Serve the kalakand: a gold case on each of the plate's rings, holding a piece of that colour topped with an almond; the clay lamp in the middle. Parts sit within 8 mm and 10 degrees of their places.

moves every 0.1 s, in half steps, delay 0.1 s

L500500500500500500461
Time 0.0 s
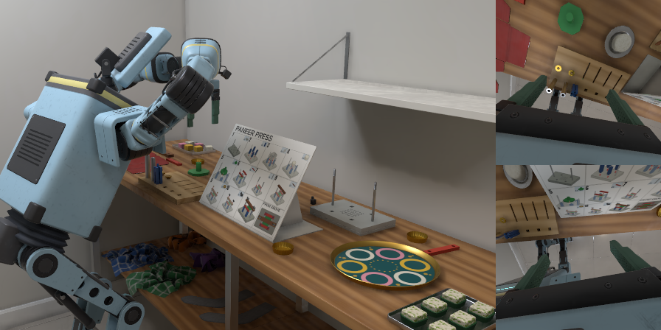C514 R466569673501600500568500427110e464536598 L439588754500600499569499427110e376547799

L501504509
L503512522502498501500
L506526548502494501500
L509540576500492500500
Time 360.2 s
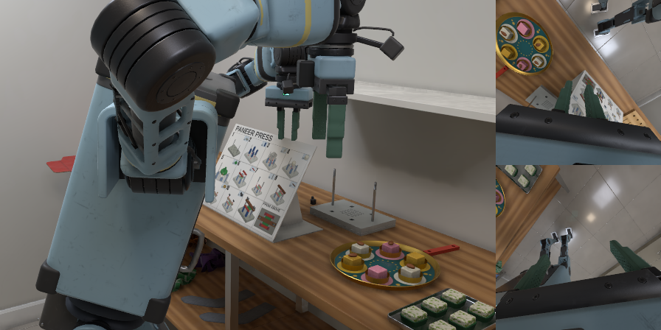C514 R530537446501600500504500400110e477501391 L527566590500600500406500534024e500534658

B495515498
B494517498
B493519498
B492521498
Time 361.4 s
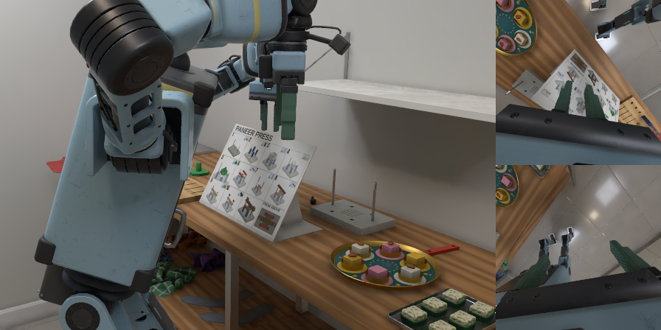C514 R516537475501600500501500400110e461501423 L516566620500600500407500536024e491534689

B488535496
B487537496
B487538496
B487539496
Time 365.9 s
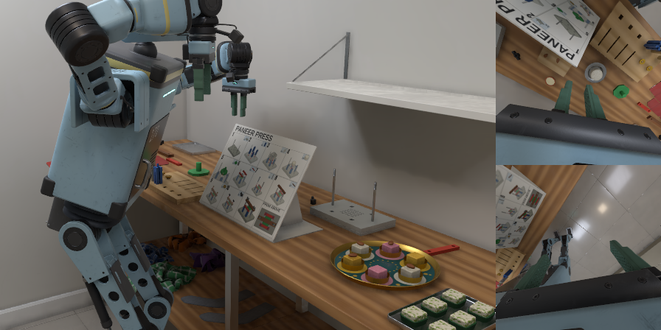C514 R475537574501600500494500400110e417501526 L498579724500600500419500559024e464543792

L574596513498538499500e513532492
L573600496498540499500e526530483
L568602478501542498500e540534473
L559600460501540498500e551538460
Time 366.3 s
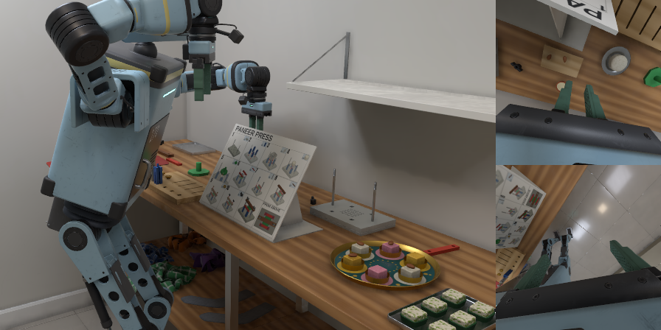C514 R475537574501600500494500400110e417501526 L515603725499600500443499582024e470551788

L551598445498536499500e556540451
L548598436498534499500e555542446
L539596437501530498500e552544443
L531588443499526497500e542540446
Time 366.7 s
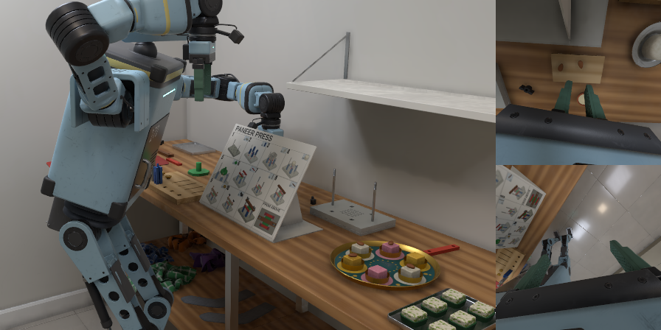C514 R475538574501600499494500400110e417501526 L524622715499600500463499593024e482560776

L519566460499516497500
L511542478499508497500
L502522492
hold
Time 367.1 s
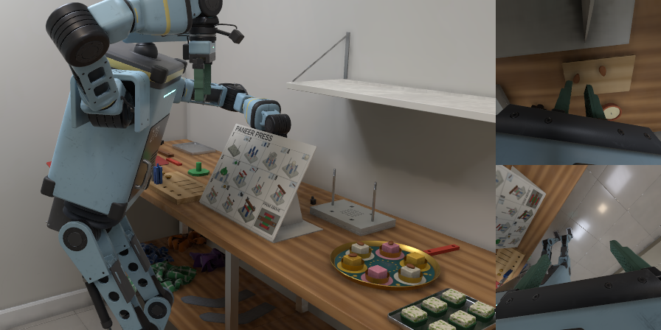C514 R475537574501600500494500400110e417501526 L528635708500600500473500596024e486565771

hold
hold
L501512498500502500500
L501524496500504500500
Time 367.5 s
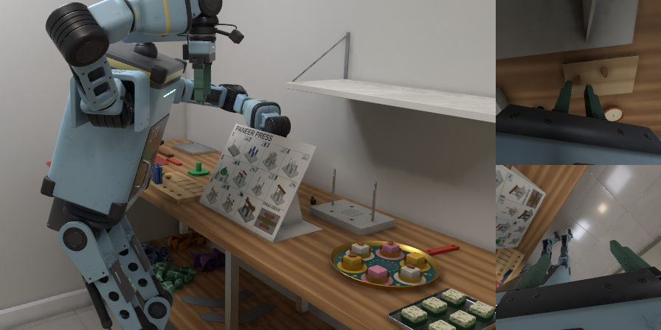C514 R475537574501600500494500400110e417501526 L528636708500600500474500597024e486565771

L501530496
L501530498500502500500
L500526500
L500516500
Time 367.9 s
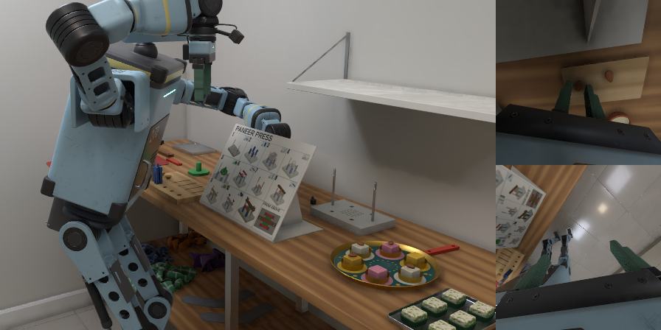C514 R475537574501600500494500400110e417501526 L528643707500600500476500597024e486568769

L500508500
L500506500500500500497
L500502500500500500496
L500500500
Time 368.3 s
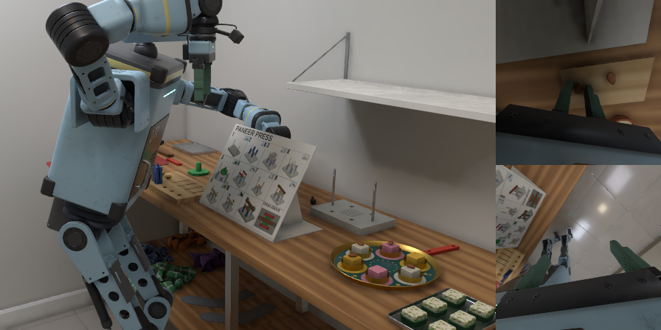C514 R475537574501600500494500400110e417501526 L528644707500600500476500597024e486569769

hold
hold
L500500500500500500497
hold
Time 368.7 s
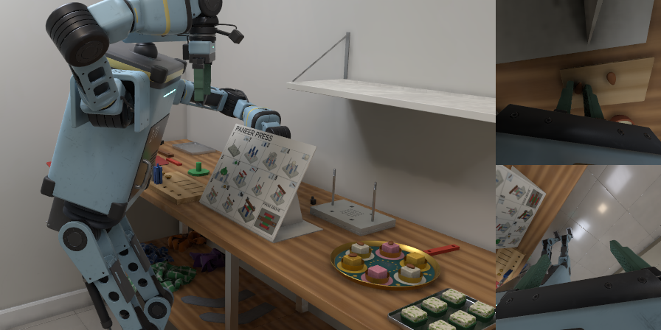C514 R475537574501600500494500400110e417501526 L528644707500600500476500597016e486569769

L500500500500500500497
hold
L500500500500500500497
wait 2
L500498500500500500496
L500484500500500500509
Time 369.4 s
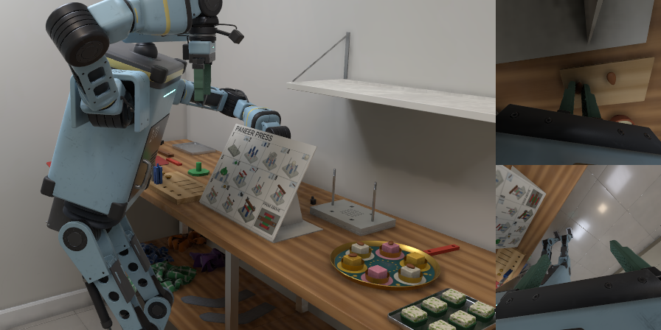C514 R475537574501600500494500400110e417501526 L528644707500600500476500597013e486569769

L497464503500498500500
L490434512500492500500
L483406520500486500500
L473392531499480502500e477448539
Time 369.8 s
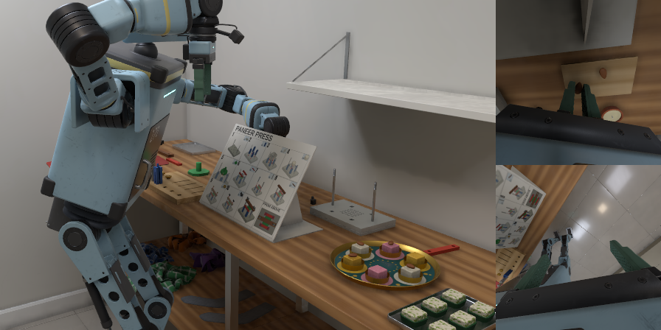C514 R475537574501600500494500400110e417501526 L525627710500600500468500595014e484563774

L463390537501472503500e470446543
L456390538502468501500e463450545
L451394535502466501500e462456540
L447392529499462502500e464458535
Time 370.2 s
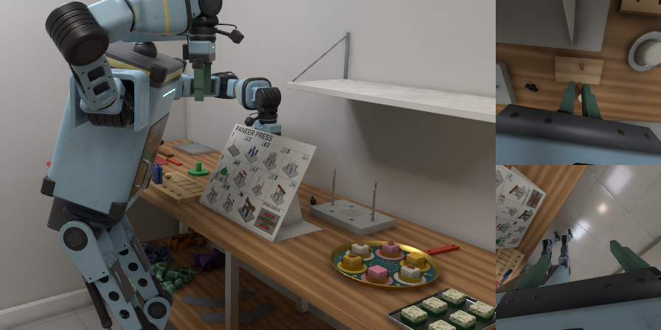C514 R475537574501600500494500400110e417501526 L515603718501600500446500584014e476552783

L443392522499460502500e468458528
L438396510501460503500e477458518
L435394498502462501500
L438402491502464501500
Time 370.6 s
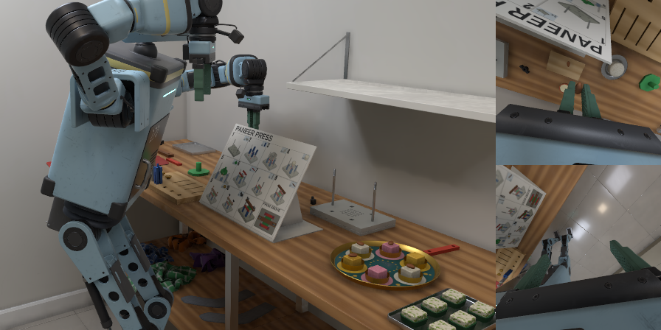C514 R475537574501600500494500400110e417501526 L502579719501600500424500565014e470542788

L443414488499466502500
L457436489499476502500
L473460491499486502500
L489482496499492502500
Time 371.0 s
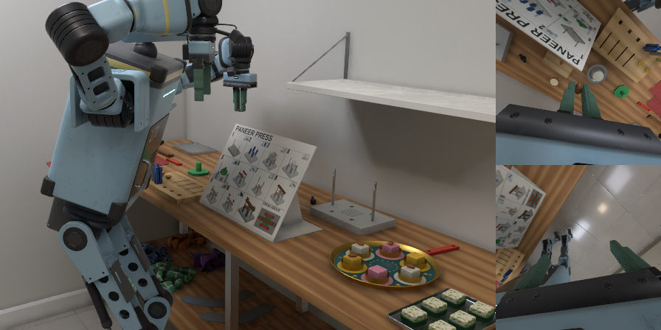C514 R475537574501600500494500400110e417501526 L494567717500600500415500552014e470536787

L496494499
hold
L501500498
hold
B500498500
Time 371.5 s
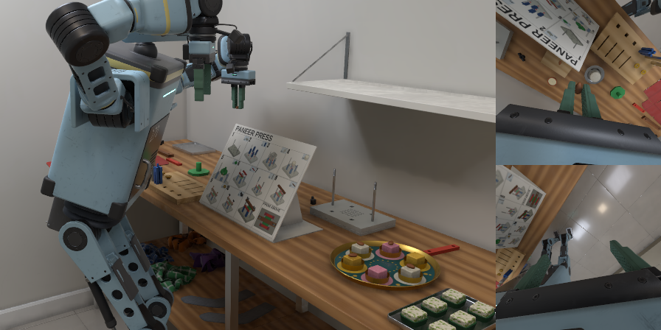C514 R475537574501600500494500400110e417501526 L493566717500600500414500551014e470536787

B501496501
B502493501
B503490501
B504487502
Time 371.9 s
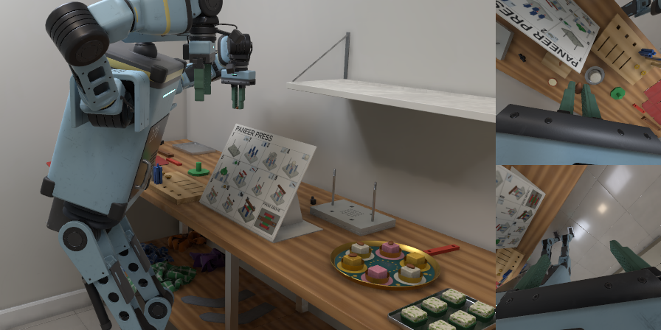C514 R476537571501600499494500400110e418501523 L494567715500600500414500551014e470536784

B505485503
B505483503
B506480503
L500500500 B507477503
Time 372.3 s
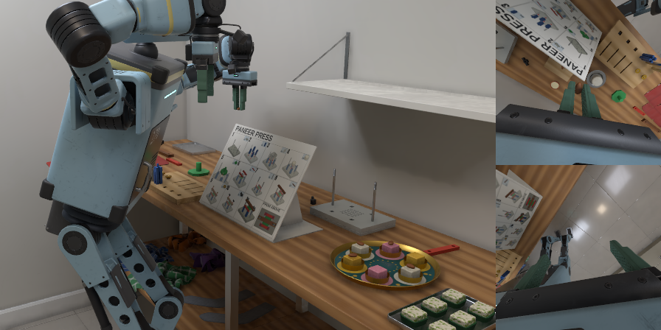C514 R478537565501600499495500400110e421501515 L495567709500600500414500550014e471536777

B508475504
B508473504
B508471504
B509469505
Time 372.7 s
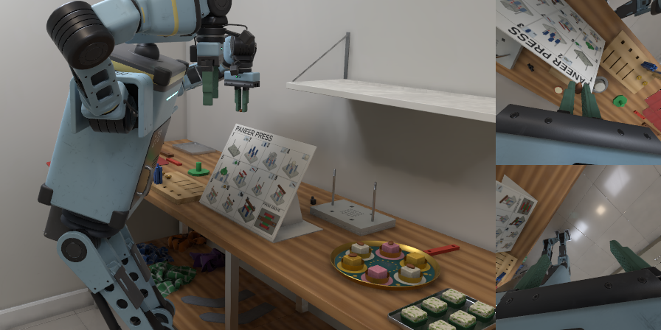C514 R483537553501600499496500400110e425501503 L498567697500600500413500549014e473536766

B510468505
B510466505
B511464505
B511463506
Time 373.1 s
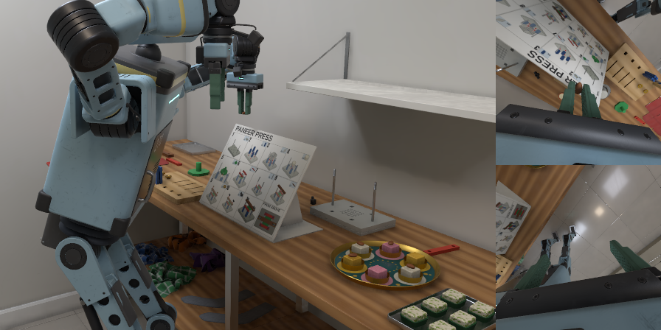C514 R487537541501600499497500400110e431501489 L500567685500600500412500548014e475536751

B511463506
B511462506
B512461506
B512461506
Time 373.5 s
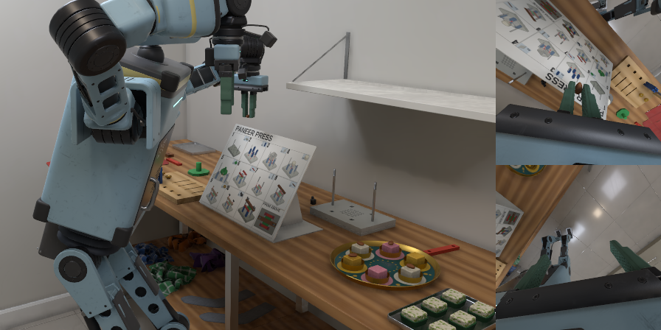C514 R494537523501600500499500400110e439501472 L504567668500600500411500546014e477536736

B512461506
B511462506
B511462506
B512462506
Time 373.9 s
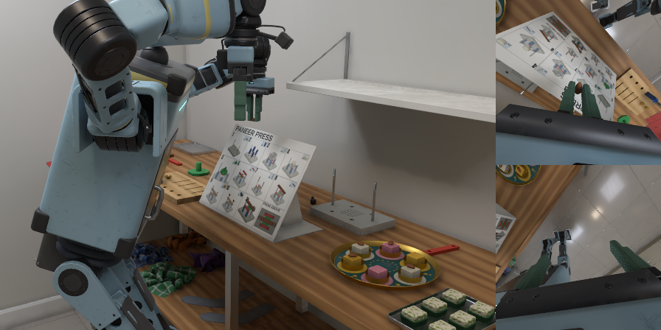C514 R501537507501600500501500400110e446501455 L508567652500600500410500544014e479536719

B512462506
B511463505
B510465505
B510466505
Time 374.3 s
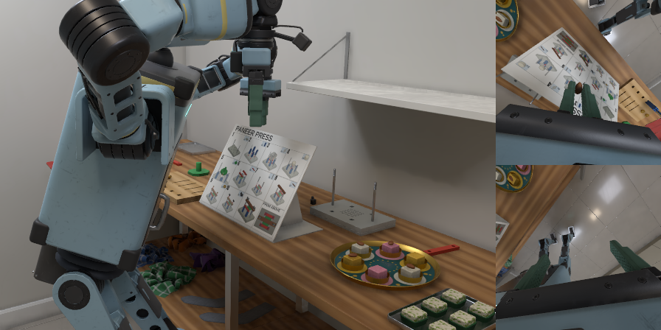C514 R507538494501600500503500400110e454501439 L512567638499600500410500543014e483536704

B510468505
B509470505
B508471505
B508473504
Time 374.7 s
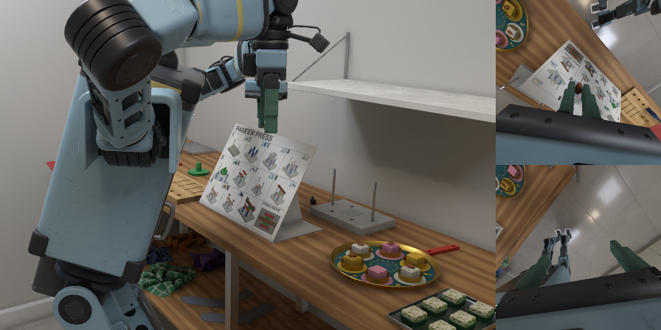C514 R513538480501600500504500400110e460501426 L516567624499600500409500542014e485536691

B508475503
B507478503
B506480503
B505482503
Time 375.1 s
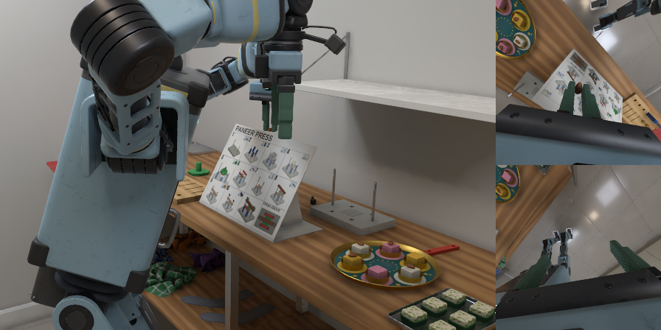C514 R518538471501600500505500400110e465501416 L519567615500600500409500541014e487536682

B504485503
B503488502
B503491501
B502493501
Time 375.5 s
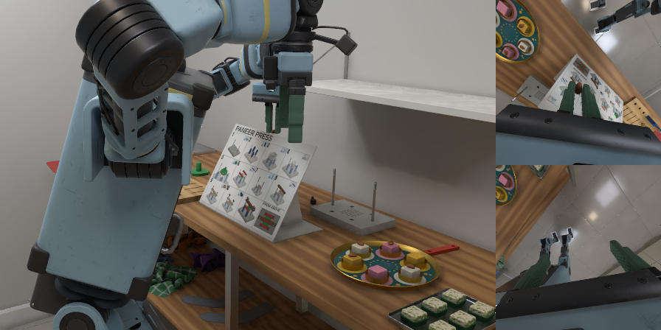C514 R520538466501600500506500400110e468501411 L520566610500600500408500540014e488536676

B501496501
hold
hold
hold
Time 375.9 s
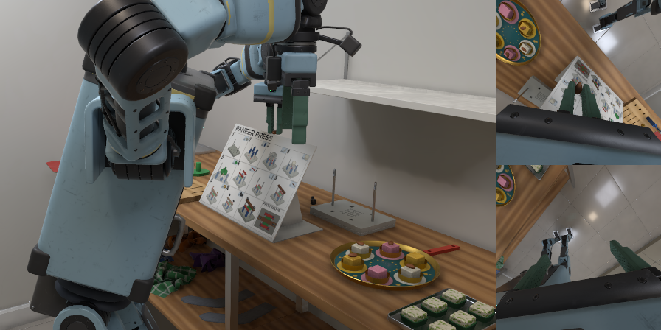C514 R520537465501600500506500400110e468501410 L520566609500600500408500540014e488536676

hold
hold
hold
hold
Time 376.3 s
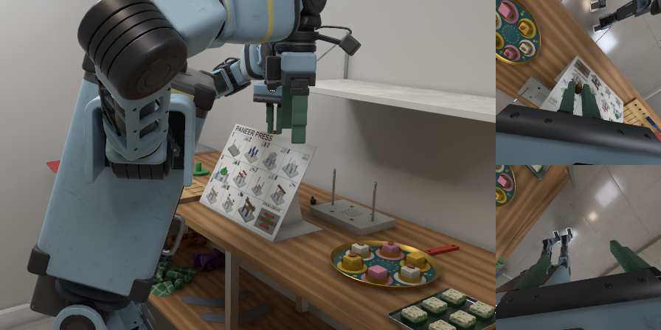C514 R520537465501600500506500400110e468501410 L520567609500600500408500540014e488536676

L509508492
L521518479
L541534463
L558546449
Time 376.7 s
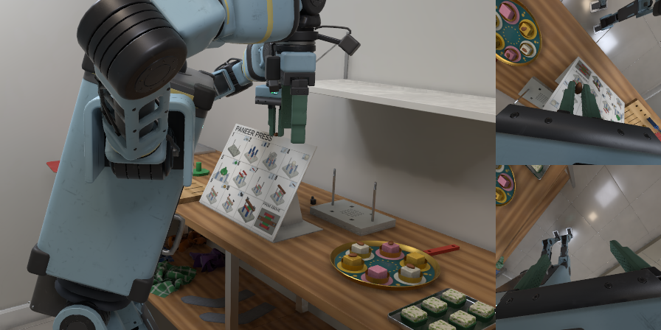C514 R520537465501600500506500400110e468501410 L525571605499600500408499540014e494537672

L568556438
L572560433499502497500
L574560431
L577562430e561520433
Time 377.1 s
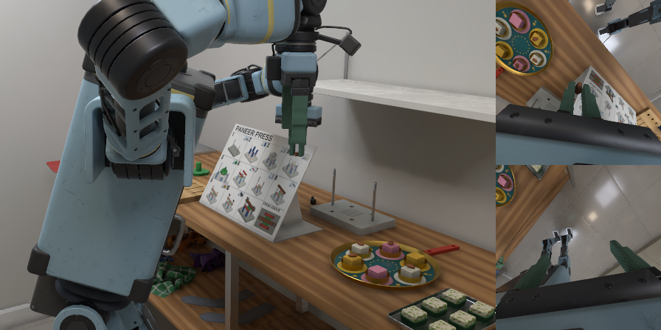C514 R520537465501600500506500400110e468501410 L541584591499600500409500541014e509542660

L577562430
L575562430
L575564430498502499500
L577564430
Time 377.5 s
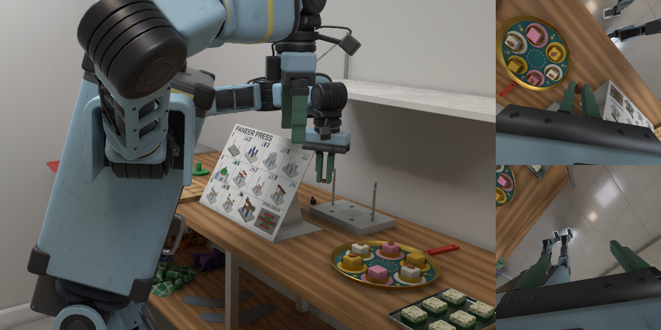C514 R520537465501600500506500400110e468501410 L555596578499600500409499541014e521548644

L576564432
L574566433
L571572437e527528408
L565578441e520532410
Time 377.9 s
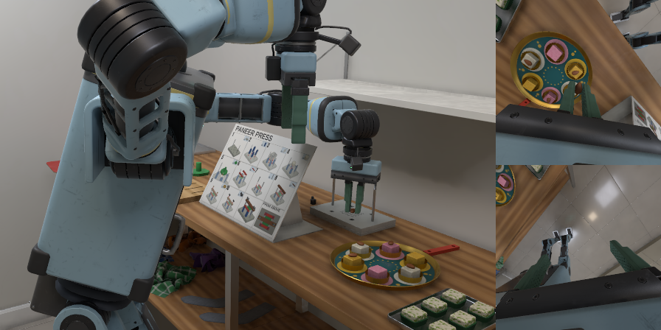C514 R520537465501600500506500400110e468501410 L573613561499600500409499542014e528555624

L553584452e511540420
L538584466e504542436
L523564482
L508544494500502500500
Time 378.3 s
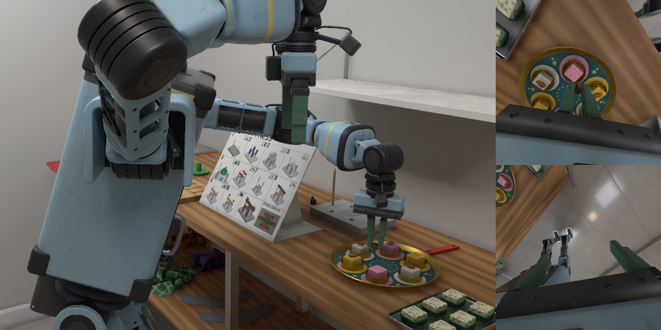C514 R520537465501600500506500400110e468501410 L581629554500600500409500542014e530564610

L504518499
hold
hold
L500510500500496500500
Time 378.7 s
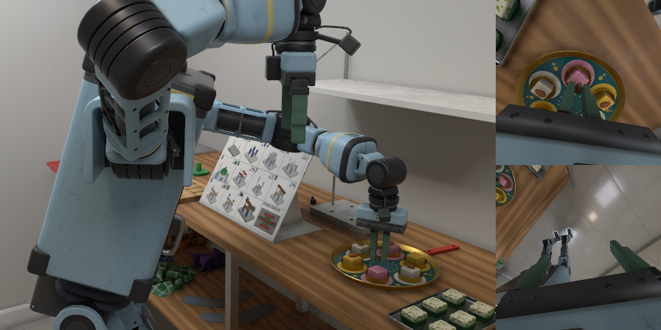C514 R520537465501600500506500400110e468501410 L582633553500600500410500543014e530565608

L500522500
L501524498500498500500
L503518499
L500512500
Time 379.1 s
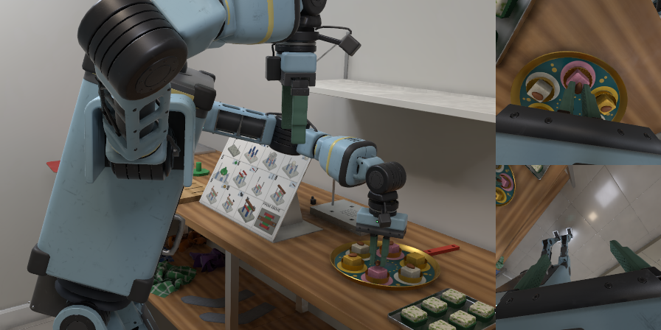C514 R520537465501600500506500400110e468501410 L582637553500600500409500541014e529567607

hold
hold
hold
L500500500500498500510
hold
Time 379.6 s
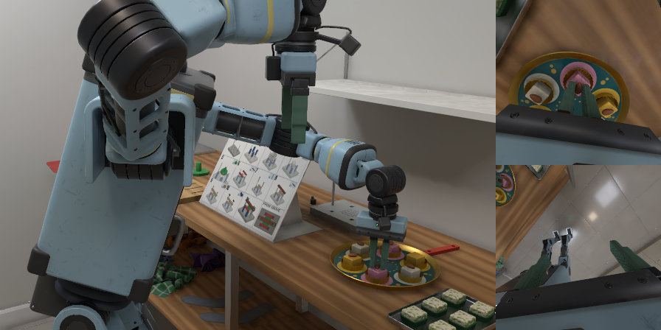C514 R520537465501600500506500400110e468501410 L582638553500600500409500541014e529568607

hold
hold
L500490500
L500476500
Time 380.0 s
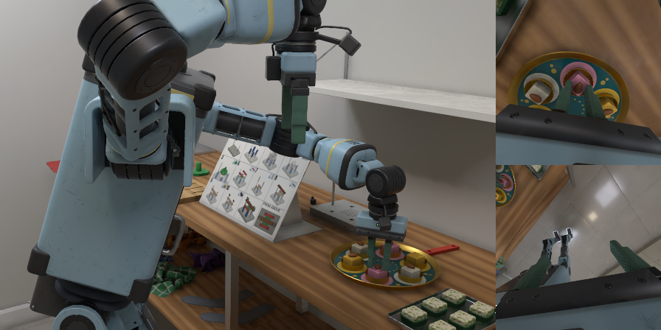C514 R520537465501600500506500400110e468501410 L582638553500600500408500540024e529567607

L494450504
L485422514500502500500
L470404528e501446563
L452404544
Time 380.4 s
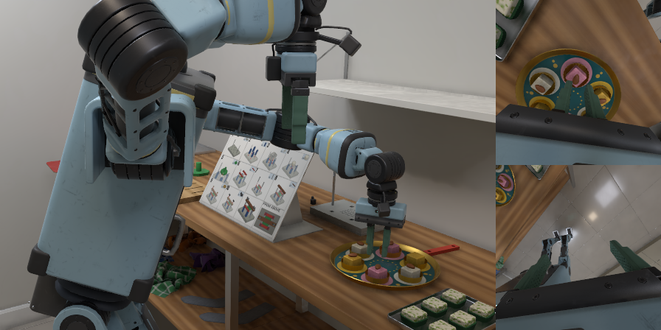C514 R520537465501600500506500400110e468501410 L580624555500600500409500541024e530559616

L439410558500502500500
L431418566
L425426570500502500500
L421432571501502503500e461464590
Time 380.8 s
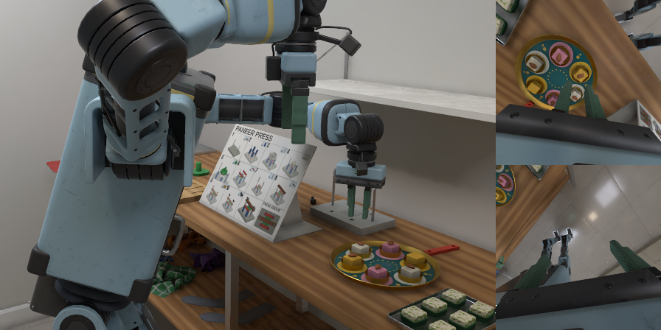C514 R520537465501600500506500400110e468501410 L564603570501600499409501542024e525551637

L421436571501504503500e457464583
L422436572e451468581
L420438573
L420434573502502501500
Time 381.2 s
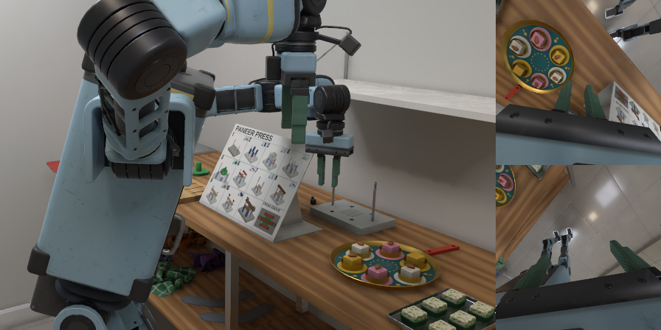C514 R520538465501600500506500400110e468501410 L547589585501600500410501543024e514544655

L420434573502504501500
L420436573
L425440570
L429442565499502502500
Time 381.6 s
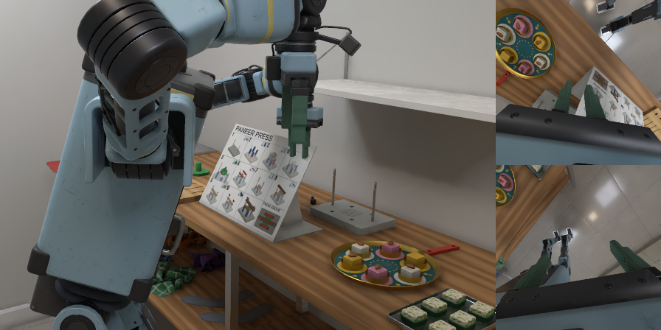C514 R520537465501600500506500400110e468501410 L530574601501600500411501545024e499539669

L441452553
L461468536501502503500
L479482521
hold
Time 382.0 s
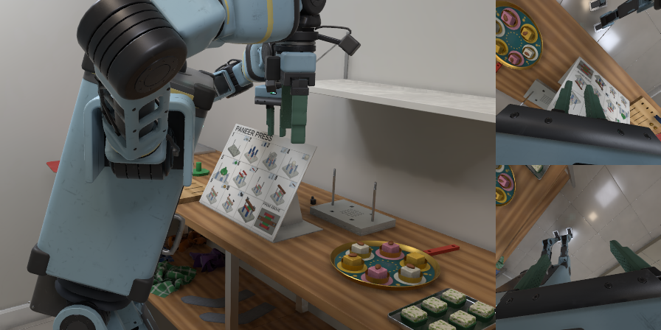C514 R520537465501600500506500400110e468501410 L521567609501600500411501546024e489537675

hold
L500500500
hold
hold
B499503500
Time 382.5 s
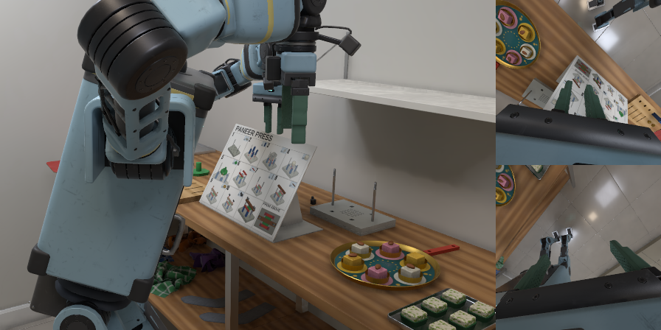C514 R520537465501600500506500400110e468501410 L520566609500600500411500546024e489537675

B498506499
B498508498
B497511498
B496514498
